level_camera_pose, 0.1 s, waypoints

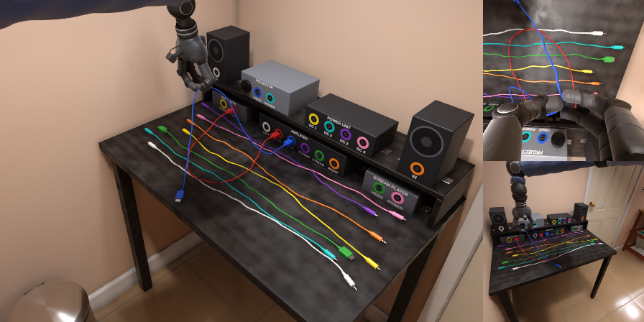R -121 566 1133, 13 98 12, -68 1 73, 0, tips 0 -11 159, 15 7 160, -15 6 161. Base. Camera 775, 1 60 80, 100 -1 0
R470642533513598512432501573000t500500500i500500500m500500500 B500500500

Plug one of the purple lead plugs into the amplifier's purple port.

R467649538518597517431500573000t500503498i500499499m500499500
